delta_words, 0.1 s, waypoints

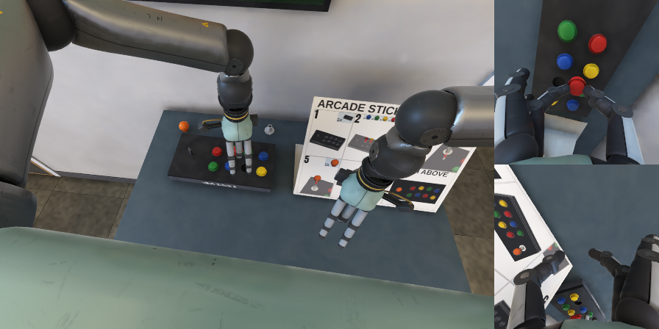R 239 555 204, -1 100 0, -48 0 -88, 37, tips 0 -28 145, 23 98 133, 0 26 146, -23 98 133. L -28 578 390, -1 100 0, -12 0 99, 18, tips 0 19 145, 23 -78 145, 0 -17 146, -23 -78 145. Base. Head 8 60. Camera 1480, 0 87 50, 100 0 0

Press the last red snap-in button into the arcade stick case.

R right 0 open 1t500499500i500503497m500500500r500504496 L right 16 down 3 near 22 cw 7 close 15t500488496i500500500m500519493r500499499 B501500500 E500499
